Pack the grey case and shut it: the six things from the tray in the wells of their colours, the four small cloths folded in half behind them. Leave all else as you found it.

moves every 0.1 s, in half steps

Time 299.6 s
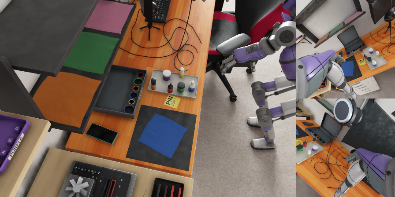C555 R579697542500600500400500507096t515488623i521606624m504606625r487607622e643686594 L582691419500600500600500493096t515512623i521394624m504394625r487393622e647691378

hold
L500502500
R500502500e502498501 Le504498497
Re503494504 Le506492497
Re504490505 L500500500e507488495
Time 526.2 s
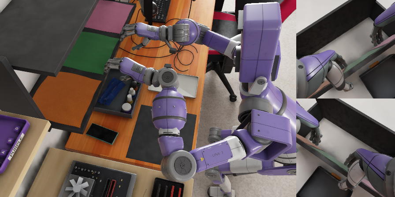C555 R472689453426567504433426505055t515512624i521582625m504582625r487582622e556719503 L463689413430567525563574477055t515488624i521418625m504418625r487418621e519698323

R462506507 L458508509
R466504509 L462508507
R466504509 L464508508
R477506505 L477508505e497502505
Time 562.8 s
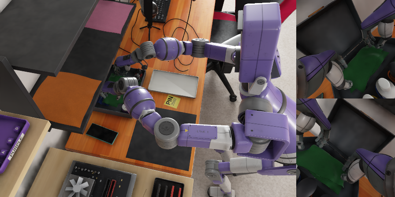C555 R456765476476597500403476505008t515534624i521557626m504557625r487558622e561740499 L448765440494600507588509452044t515483624i521424625m504424625r487424621e512716361

R497500501t500504500i500495500m500495500r500495500
R496500500t500504500i500494500m500495500r500495500
Rt500504500m500496500r500496500
R498498499t500504500r500497500
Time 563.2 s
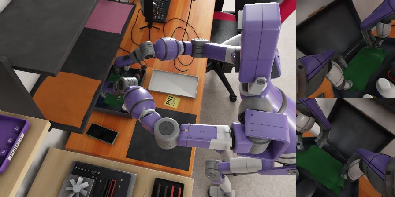C555 R455765476476597500403476505000t516539624i521552626m504551626r487552622e560740498 L448765440494600507588509452044t515483624i521424625m504424625r487424621e512716361

Rt499505500
Rt500502499i500498499m500499499
Rt500506498i500495498m500498499
Rt501507497i500494498m500498499
Rt500504499i500497499m500499500
Lt500496500i500503500m500503500r500503500
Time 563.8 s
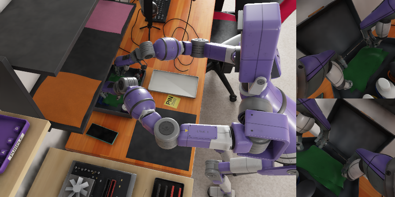C555 R455765476476597500403476505000t515541624i521551626m504549625r487551622e560740498 L448765440494600507588509452044t515483624i521424625m504424625r487424621e512716361

R501504503t500499500i500502500m500504501r500504500 L503502504t500490500i500508500m500509500r500508500
R503506504501500498500t500491501i501513502m500508500r500508500 L505504507t500487500i500512500m500512500r500512500
R505506503t500485500i501516500m500518501r500513500 L507506508498502499500t500488500i500512500m500513500r500512500
R505504503t500486500i499516500m500516500r501509499 L507506508t500497499i500502499m500502499r500506500
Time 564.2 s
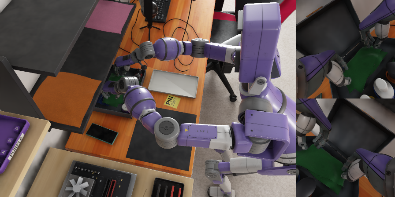C555 R456766477477597501403477505010t515534625i522561627m504558625r487558622e560740499 L449766441494600506587508452021t515471624i521435625m504435626r487435622e512716362

R505504503499500497500i499508499r500510500 L507506508t501485495i500508497m501505498r500504500
R505504503r500507500 L507506508t500498500i500503500m500502500r500502500
R504506505m500501500 L507506508501502498500t500493498i500505499m500504499
R504506505501500498500 L507506508t502485494i500509497m500506498
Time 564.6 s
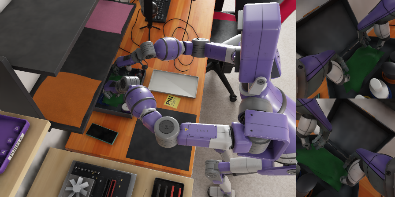C555 R457767477478598500403478505028t515526624i521569626m504569625r488568621e561740499 L451767443494600506587508451009t516464623i521440624m504439625r487439622e513717363

R505506503 L507504508t500503501i500500501m500500501
R505506503499500497500 L507506508498500499500t500497499i500501500m500501500
R505512503 L505512507t499511505i500494503m500497502
R504516505 L503518506499500497500t500502501i500499500m500501500
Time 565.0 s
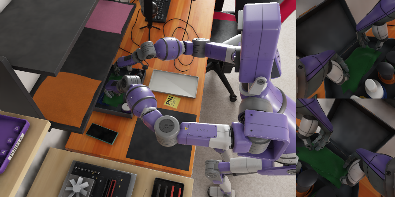C555 R458769478479598500402479505029t515525624i521569626m504569625r488569621e562741500 L452769445495600505587507451004t516461622i521442624m504441624r487439622e513718364

R504520505 L503520506497500496500t501493498i500504499m500503499
R504520505 L504518505497500496500t500503501i500499500m500499500
R504516502 L503516504i500498501
R502512501 L500512500
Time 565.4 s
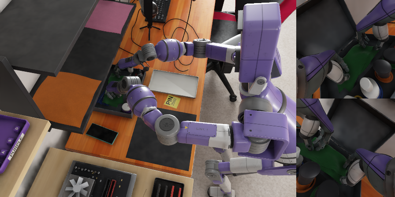C555 R459773479479598500402479505029t515525624i521569626m504569625r488569621e563742500 L453773446498600504587504451008t516463624i521441625m504441625r487439622e513720367

R500512500 L498510499
R500510500 L498510499
L500508500
R500502500
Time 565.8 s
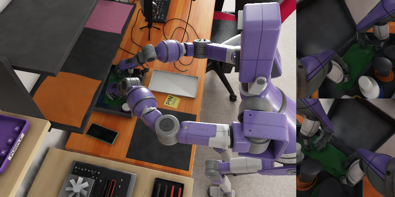C555 R459775479480598500402480505028t515525624i521569626m504569625r488569621e564743500 L453775446497600504587504451012t515467625i521440625m504439625r487439622e514721367

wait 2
L500500500
L498500499
L496500495
L493500492
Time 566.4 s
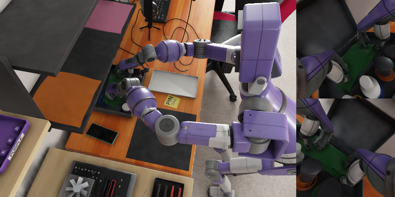C555 R459775479480598500402480505028t515525624i521569626m504569625r488569621e564743500 L452775445497600504587504451012t515467625i521440625m504439625r487439622e514721367

L494500490
L494500490
L493500492
L493500492
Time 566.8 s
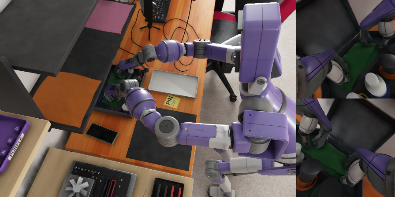C555 R459775479480598500402480505028t515525624i521569626m504569625r488569621e564743500 L451775443497600504587504451012t515467625i521440625m504439625r487439622e513721365

L493500492
L493500492
Rt501500501 L493500492
L491500491
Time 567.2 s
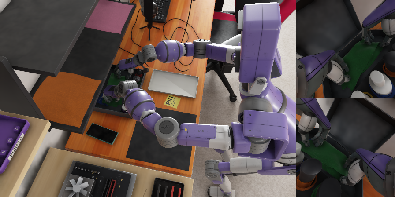C555 R459775479480598500402480505028t515526625i521569626m504569625r488569621e564743500 L449775441497600504587504451012t515467625i521440625m504439625r487439622e513721365

L492500489
L495500493
hold
Rt500499500
L500502500
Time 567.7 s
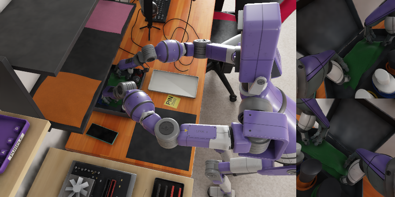C555 R459775479480598500402480505028t515526625i521569626m504569625r488569621e564743500 L448775440497600504587504451012t515467625i521440625m504439625r487439622e513721364

hold
hold
hold
R498494499t500499499 L498492499
R498486499 L500484500e497486496
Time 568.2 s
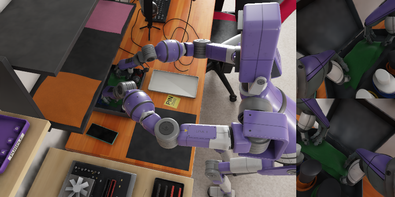C555 R459774479480598500402480505028t515525624i521569626m504569625r488569621e563743500 L448774440497600504587504451012t515467625i521440625m504439625r487439622e513721364

R498482499 L500480500502500501500e497484494
R500480500t500497500i500502500m500502500r500503500 L502480501501500503500t500503500i500498500m500498500r500498500
R504470497501500503500t500494501i500506500m500506500r500506500 L506472497502496508500t500508500i500492500m500492500r500492500
R507462495 L512462491504492514500t500513500i500487500m500487500r500490500
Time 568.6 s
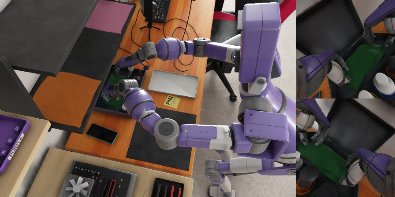C555 R459769478479598501402478505036t515521624i521572626m504572625r488573621e563741501 L449769439493600506588509453021t515471625i521435625m504435625r487434622e513718361

R511458492501502503500 L516456488506490515500t500511500i500488500r500489500
R510460490t500499500m500501500 L515458490506488515500i500493500m500493500
R509458491498502504500 L515458490505488516500r500496500
R508460493498502504500 L514462492505490516500
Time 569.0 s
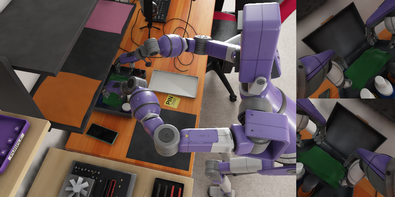C555 R461760477477597501403477506040t515520625i521575626m504574625r488575621e563739502 L452760437482598508589520460039t515480625i521426625m504426625r487426622e512715353

R506478497 L509476496504494509500t500501500e500488484
hold
L500500500
hold
